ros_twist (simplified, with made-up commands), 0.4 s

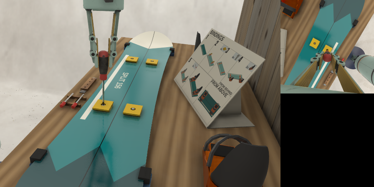R 26 -614 186, -4 -2 -100, -33 95 0, 31. Base. Camera -764 -834 483, 88 10 -46, 14 -99 7

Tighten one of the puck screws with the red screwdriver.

twist: {linear: {x: 0.001, y: -0.009, z: 0.000}, angular: {x: -0.01, y: -0.01, z: -1.47}}
gripper: {position: 0.023}
cmd_vel: {linear: {x: 0.000, y: 0.000}, angular: {z: 0.000}}
